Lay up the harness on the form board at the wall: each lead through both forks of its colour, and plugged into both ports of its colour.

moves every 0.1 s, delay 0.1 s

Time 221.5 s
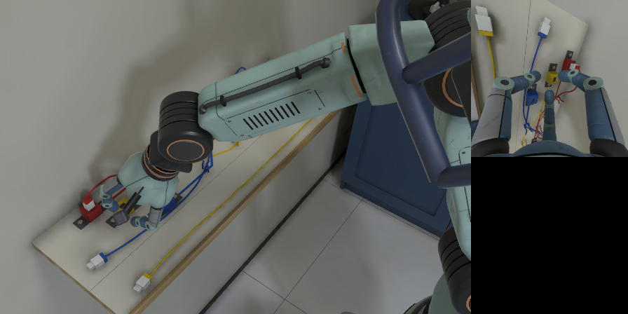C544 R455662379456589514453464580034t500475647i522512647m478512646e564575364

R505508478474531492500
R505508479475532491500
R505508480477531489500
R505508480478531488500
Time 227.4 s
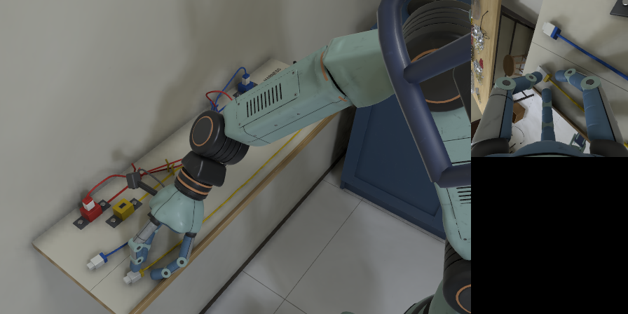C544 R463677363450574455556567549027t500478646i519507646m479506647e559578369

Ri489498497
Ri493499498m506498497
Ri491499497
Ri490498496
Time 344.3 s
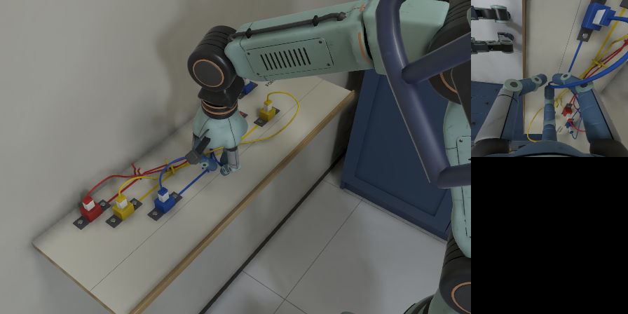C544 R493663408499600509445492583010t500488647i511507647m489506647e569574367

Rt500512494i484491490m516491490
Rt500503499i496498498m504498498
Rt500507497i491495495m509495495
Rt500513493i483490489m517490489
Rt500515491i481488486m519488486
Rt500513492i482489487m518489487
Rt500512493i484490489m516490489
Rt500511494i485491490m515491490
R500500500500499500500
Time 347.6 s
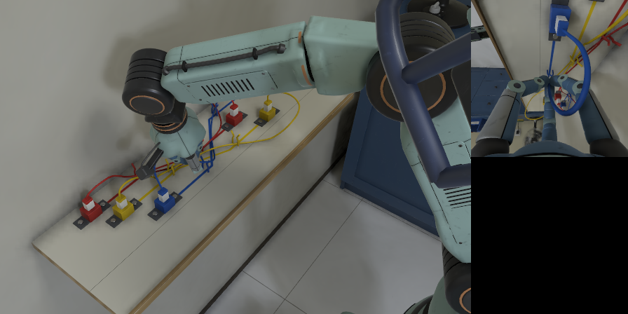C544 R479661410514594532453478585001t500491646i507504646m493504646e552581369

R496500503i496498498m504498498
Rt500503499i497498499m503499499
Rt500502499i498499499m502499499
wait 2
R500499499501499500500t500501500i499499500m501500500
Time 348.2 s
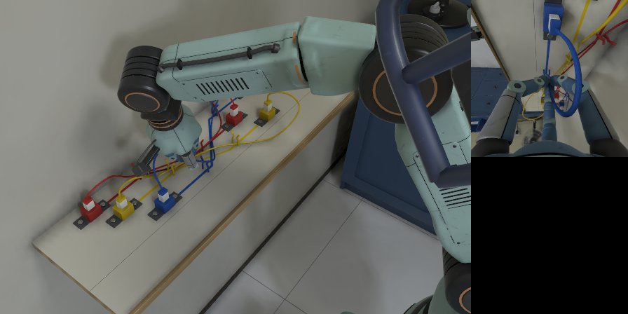C544 R477661411514593532453478585001t500491647i507504646m493504646e550582369

R499499497503498499500
R499499495506496498500
R499499493509494496500t500502499
R499498492510494495500
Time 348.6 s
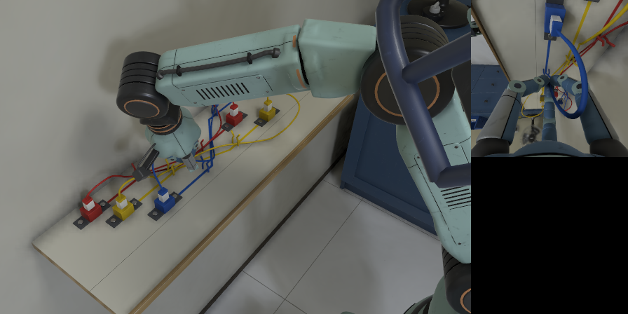C544 R477661410515592537449474582002t500491647i508505647m493504647e550582368

R499498493509494496500
R499499495507495497500
R500499496505497498500
hold
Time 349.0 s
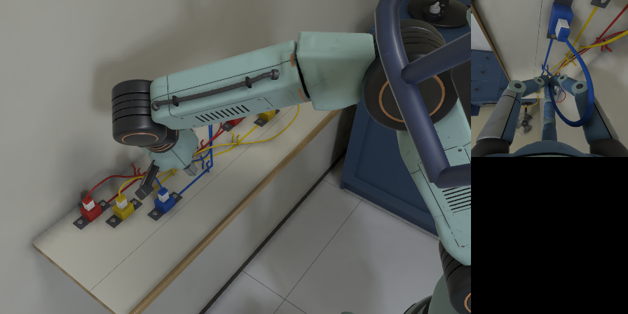C544 R477660407516585551441467574001t500491647i507504647m493504647e550582366

hold
hold
R500502499
R501504498499499500500
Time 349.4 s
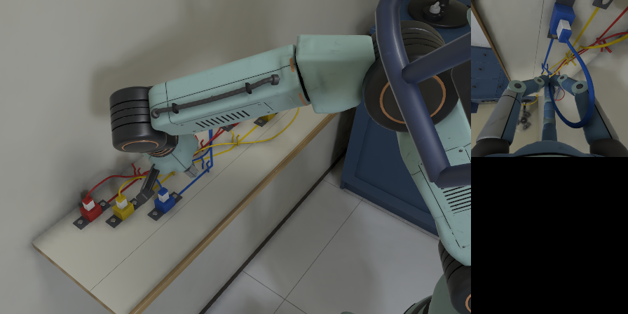C544 R477660407516584552440466572001t500491647i507504647m493504647e550582365

R502507497498498502500
R503510496498497503500
R504513495497496504500
R504514495496495504500
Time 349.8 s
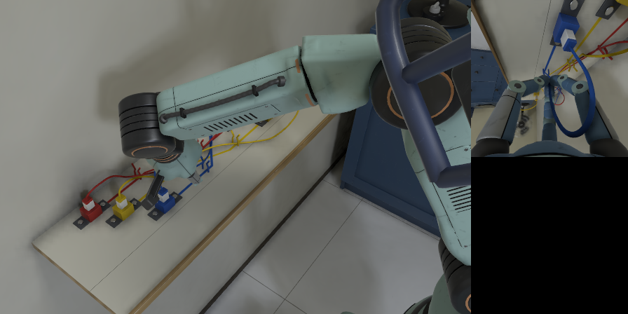C544 R478664405512585551438466571001t500491647i507504647m493504647e551581365

R504514495497495504500
R504514496497495504500
R504512496498496503500
R504510497498497502500
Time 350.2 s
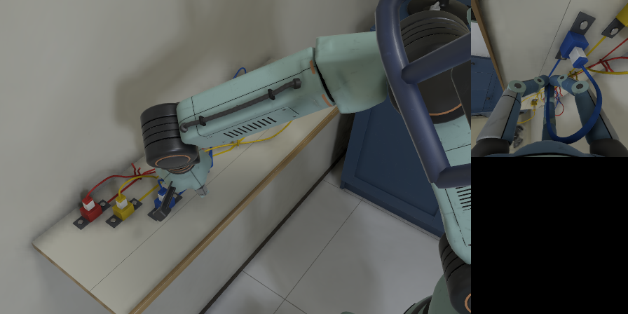C544 R479670403503588547435466568001t500491647i507504647m493504647e556578365

R502507498499498502500
R502504499
hold
hold
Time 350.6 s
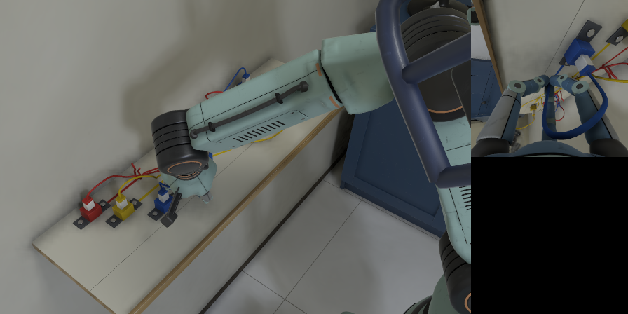C544 R480672402500588547434465567001t500491647i507504647m493504647e558578365

hold
R501502499500499499500
R502505499501497499500
R504508498503495498500
R505509497504493498500
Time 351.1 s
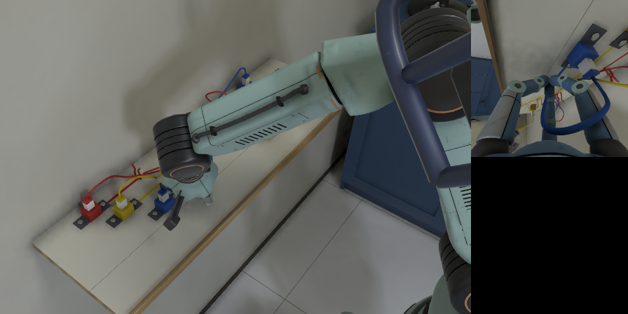C544 R481674402500588548432465564001t500491647i507504647m493504647e558578365

R507509497504490497500
R509508497505489495500
R510505497506490495500
R511503497506491496500
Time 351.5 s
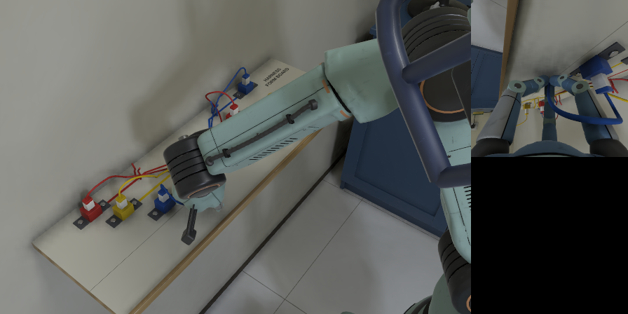C544 R484677401497584554421465551001t500491647i507505647m493504647e559577364

R510502499504493497500
R507502499502495497500
hold
R501501500
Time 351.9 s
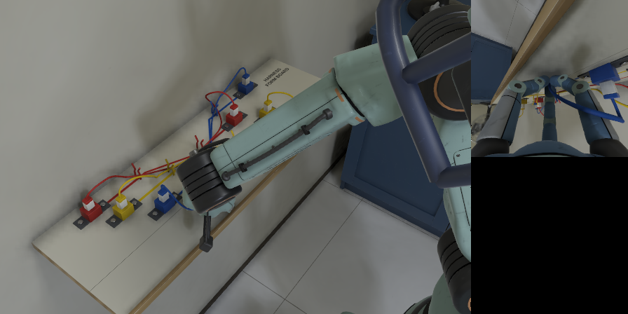C544 R488678400495581558415466541001t500492646i507505647m493505647e561576363

R501501500500500500500
hold
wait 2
Rt500497500i502501500m498501500
Rt500491500i508504500m492504500
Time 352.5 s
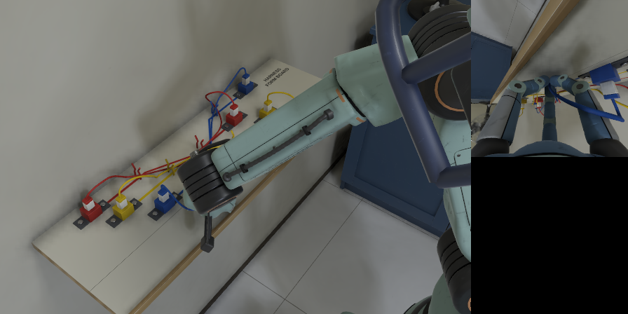C544 R488678400495581558415466541001t500492646i507505647m493505647e562576363

Rt500487500i511506500m489506500
Rt500487501m490505500
Rt500487502i507504500
R500501500t500488503i506502501
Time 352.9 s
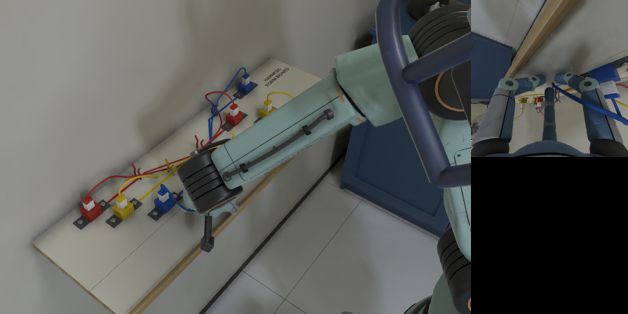C544 R488677400495581558415466541020t500484644i516510646m483510646e562576363

Rt500488503
Rt500489504i504501501
R500502500t500489504
R500501500t500496502i498498499m504498499
Rt500502500i491495496m509495496
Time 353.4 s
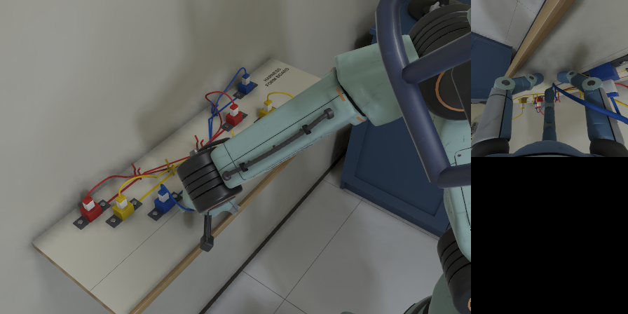C544 R488677400495581558415466541027t500480644i520511646m481511646e562576363

R501499500t500507498i485492493m513492493
R500495500t500497502i502501501m496502501
R500490501i507504504m492505504
R503484502i509505505m491506505
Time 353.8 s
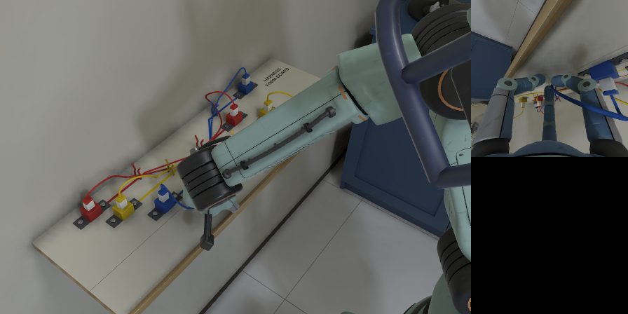C544 R488676400495581558415466541016t500482645i513508644m487507644e562575363

R505481503i504502502m496503502
R505483503
R503488503
R502494502
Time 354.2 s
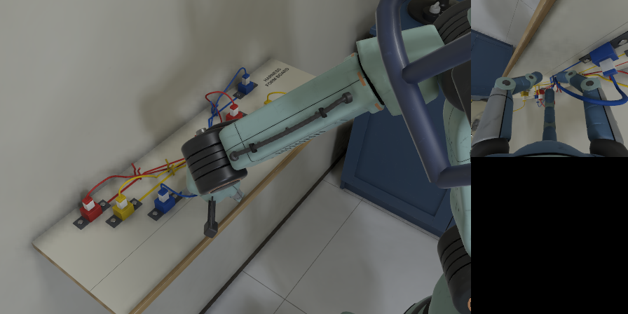C544 R490668402495581558415466541028t500478646i519511647m481511647e568573363

hold
R500500500
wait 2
R498499501499500500500
R495498503497500500500
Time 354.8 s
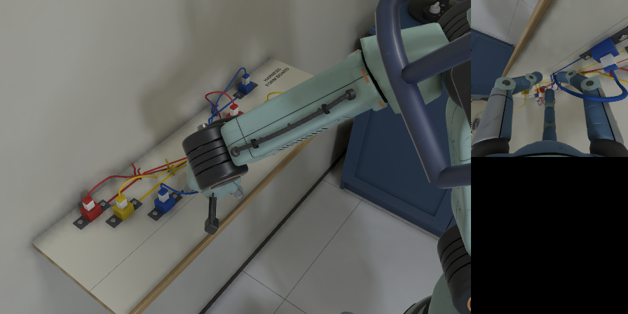C544 R490667402495581558415466541028t500478646i519511647m481511647e569573363

R492497505494500500500
R491494507491500499500
R493489509489499499500
R495485510487499500500
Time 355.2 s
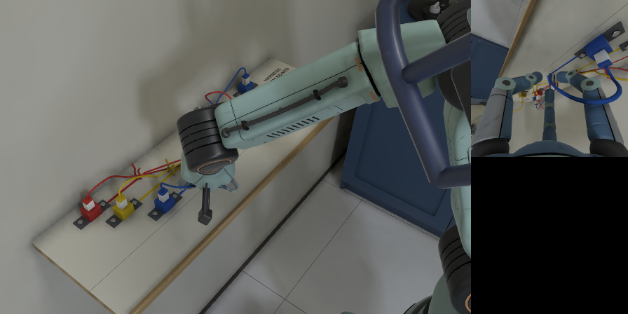C544 R487666404496586550415470544028t500478646i519511647m481511647e567574364

R498481511487499501500
R500479512488499501500
R504478511489499500500
R507479511491499500500
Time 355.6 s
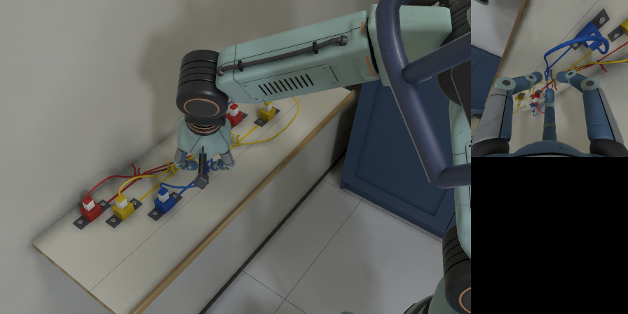C544 R486658408495594533415478547028t500478646i519511647m481511647e569573365

R507483509494500500500
R505487506496500500500
R502493503497500500500
hold
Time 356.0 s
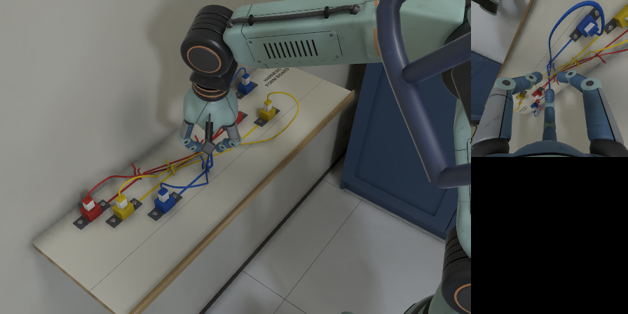C544 R488650411494597523414483548028t500478646i519511647m481511647e571573366

hold
hold
R496500496501500500500t500498500i501501499m499500499
R492499492501501501500
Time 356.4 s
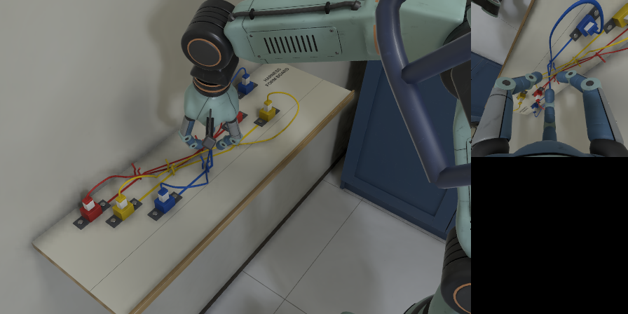C544 R488650412494598521414484549028t500478646i519511647m481511647e571573366

R485498485501501504500t500499500i501501500m499500500
R479497479502501506500
R473498474502501507500
R468499471502502509500
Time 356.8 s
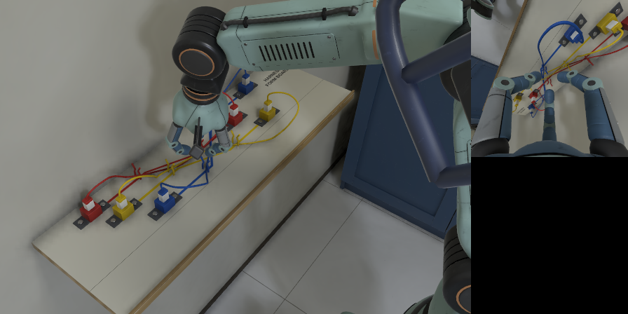C544 R482649406490597524416479550031t500476646i520512647m480512647e570573365

R464501471503502511500
R463504472503502512500
R463507475502502513500
R464511478502502512500
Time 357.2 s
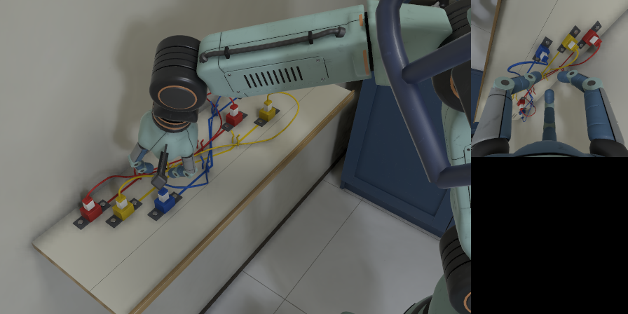C544 R466649393476593528422464551031t500477646i520512647m480512647e566574364

R466514482502502511500
R468517485502501509500
R472519491501501507500
R477519497501500505500
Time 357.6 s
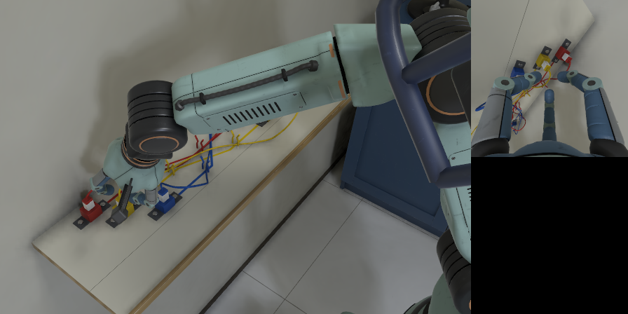C544 R451655385463587532430451552031t500477646i520512647m480512647e558577363

R482518501500500503500
R487514503500500502500
R492510504
R495506503
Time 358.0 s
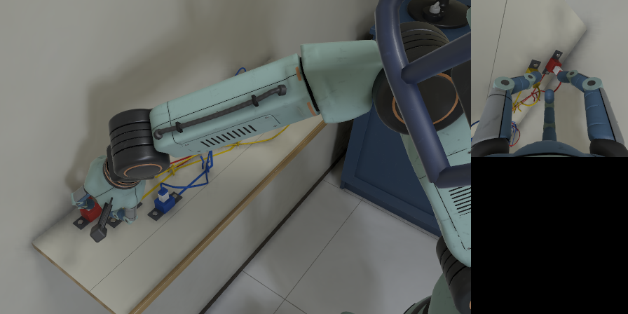C544 R443663384459585533433448552031t500477646i520512647m480512647e551581363

hold
hold
hold
R500500500
hold
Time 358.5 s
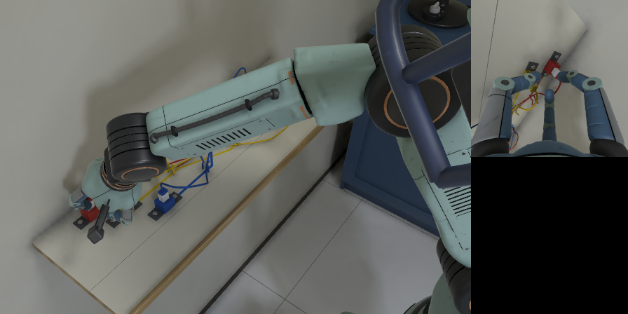C544 R441664385459585533433447552031t500477646i520512647m480512647e549582363

hold
R497502502
R494503505
R490505507
R487506509500500501500
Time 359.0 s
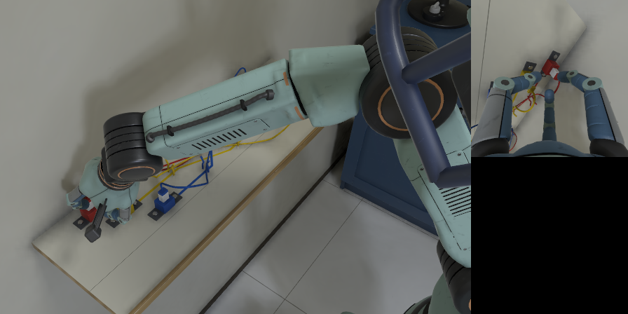C544 R439665387459585533433447552031t500477646i520512647m480512647e548583363

R487505509
R489503508
R492501506
R495500504m500501500
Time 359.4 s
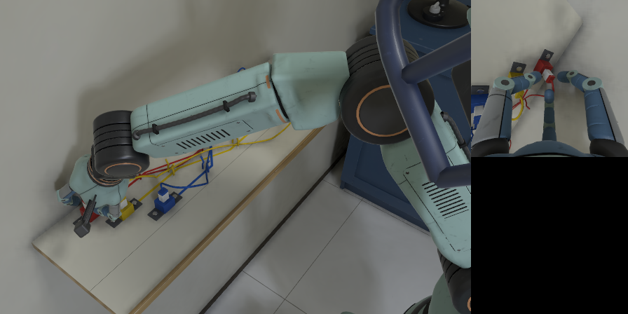C544 R434667390458585533433447552031t500477646i520512647m480511647e543586364

R498500502
R499500501
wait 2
Ri492495500m510495500
Ri482490492m518491492
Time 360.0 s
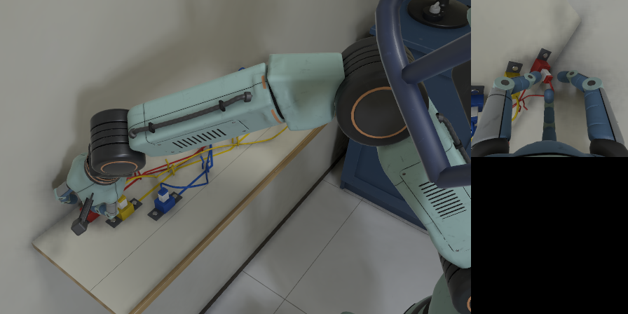C544 R433667391458585533433447552030t500476646i520512647m480511646e542587364

Ri482489491m518490491
Ri483490490m518490490
hold
Ri489495494
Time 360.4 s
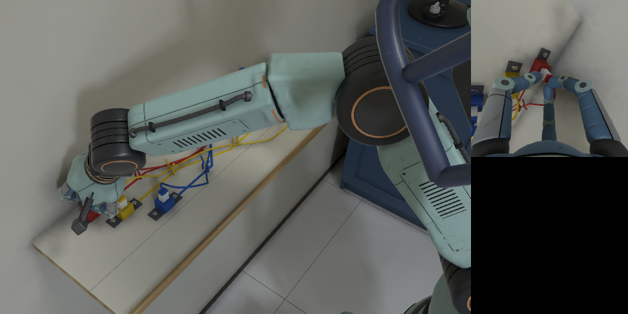C544 R433667391458585533433447552009t500477646i506502641m493502641e542587365

hold
hold
hold
R500500500499499500500m510498494
hold
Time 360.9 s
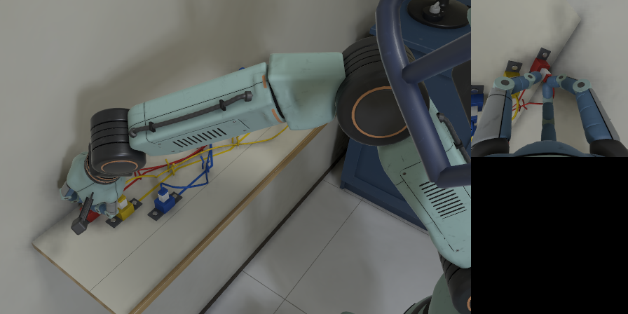C544 R433667391458585533433447552007t500477646i506500642m495499641e542587364

R500499500
R500499500
R500499500
hold
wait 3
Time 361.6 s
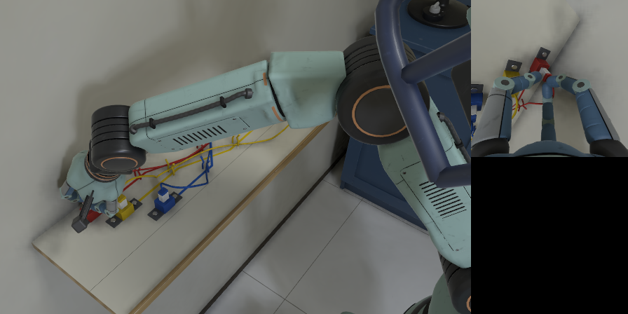C544 R433666391458585532433447552007t500477646i506500642m494499641e542586365

Rt500504500i513512506m487513506
Ri515514506m485515506
Ri516514506m484515506
Ri505504501m489510503
R500501500i499498500m493506502
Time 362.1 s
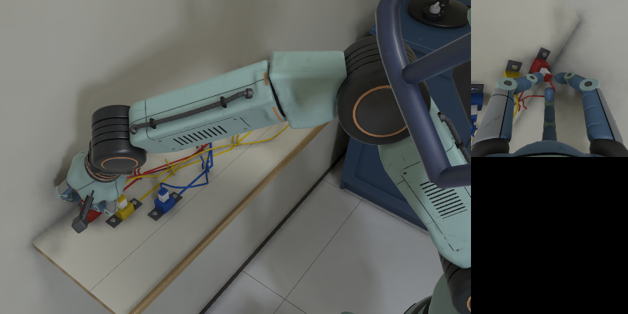C544 R433666391458585532433447552026t500480646i518512647m482511647e543586365

R500502500500501500500i497496499m497503501
Rm500500501
Rm502498500
Ri499500500m504497500
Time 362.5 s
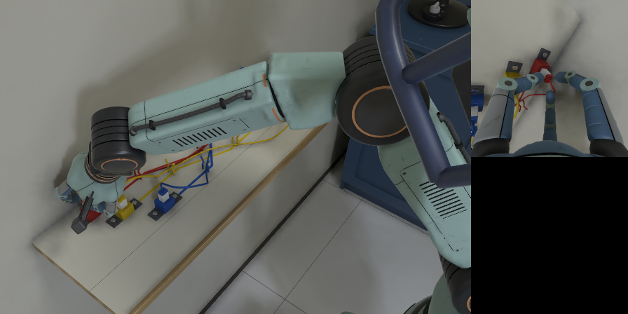C544 R433667391458585532433447553029t500480646i517510647m477515649e542587365

Ri499500500m505496499
Rm506495498
Ri495497500m503497498
Ri481489489m516490494
Ri480489488m520488489
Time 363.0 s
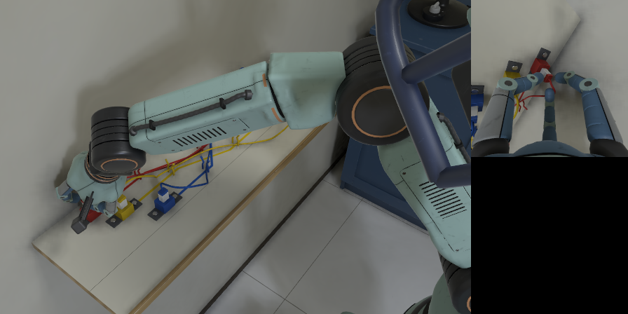C544 R433667391458585532433447552023t500480646i516509647m482511647e542587365

Ri482490487m519489488
Ri487494489m517491487
Rm518493487
Ri487497491
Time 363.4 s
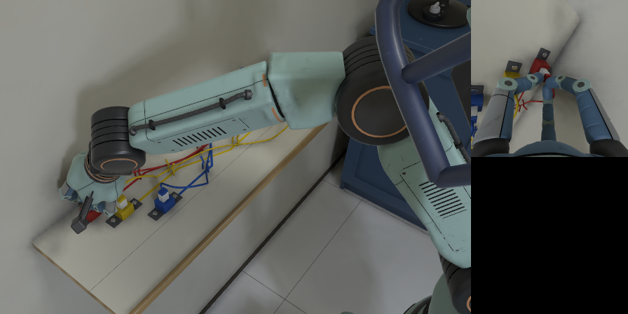C544 R433667391458585532433447552007t500481646i505498639m490501642e542587365

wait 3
R499500500
R498500501501500499500
R497500501
R497500501500499500500
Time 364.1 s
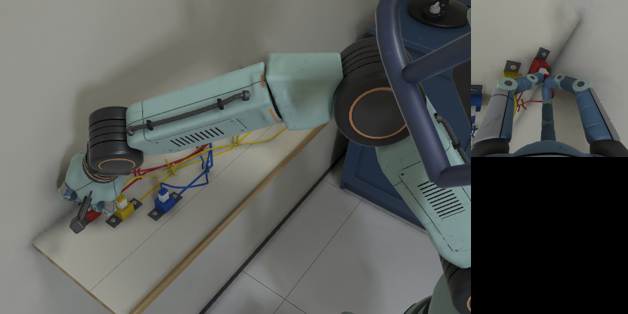C544 R433667391459585533433447552007t500481646i505497638m491500642e542587365

hold
R499499501500500500500
R499498500
hold
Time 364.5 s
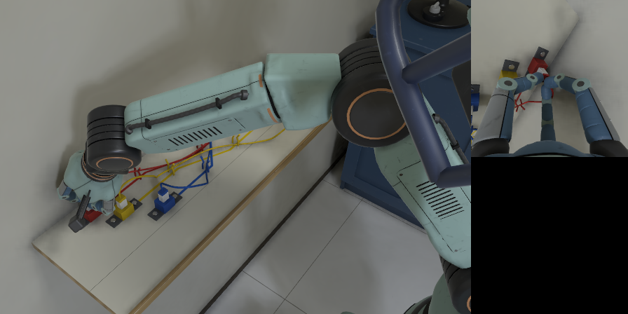C544 R432667392458585533433447552007t500480647i505496638m491499641e541587365

hold
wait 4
R501498500
R502498499
R502498499
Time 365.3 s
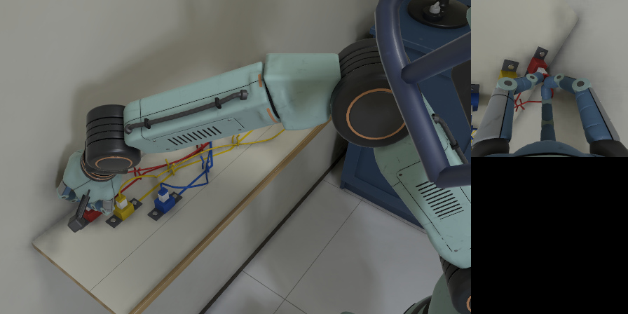C544 R432666392458585533433447552008t500480647i505496638m491499641e541587365

hold
hold
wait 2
R501500500
R500503500
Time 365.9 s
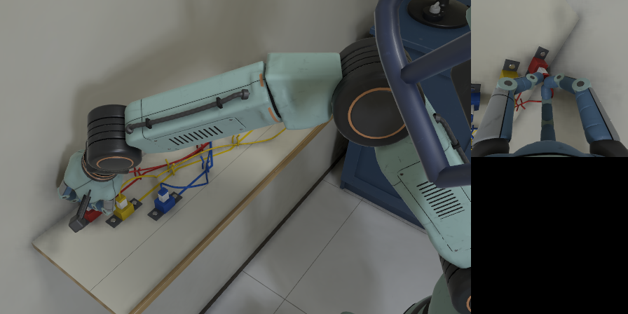C544 R432666392458585533433447552007t500480647i505496638m491499641e541587365

R500505500
R500506501
R500508501
R500510500
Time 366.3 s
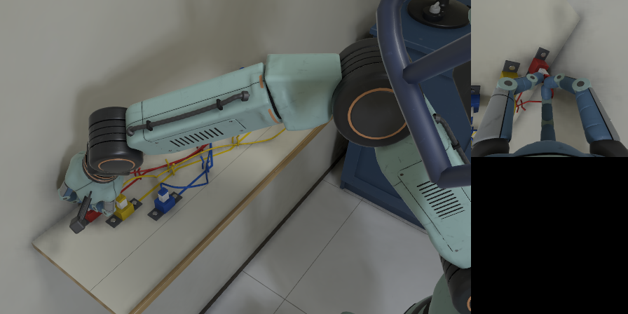C544 R432667392458585533433447552007t500480646i505496638m491499641e541587365

R500511500
R500511500m521497485
R499511500m522497485
hold
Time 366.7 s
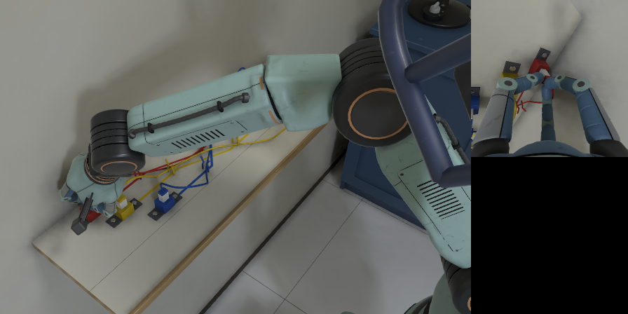C544 R432668392458584533433446552006t500480646i504497637m491500640e541587365

hold
R499508499t500493500i522519511m483514507
R499506499i527523511m479517508
R498503500i530524511m477518508
R499498501i511507503m492507502
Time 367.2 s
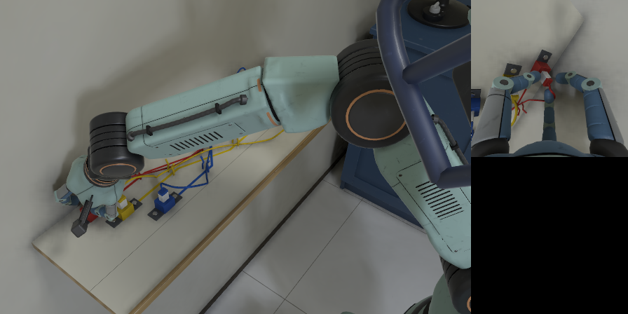C544 R432669392458585533433447552036t500474646i523514647m477513647e541588365

R501496500i498497499m501500500
Ri493494498m504497499
R501499499i494495499m504497499
R503498497
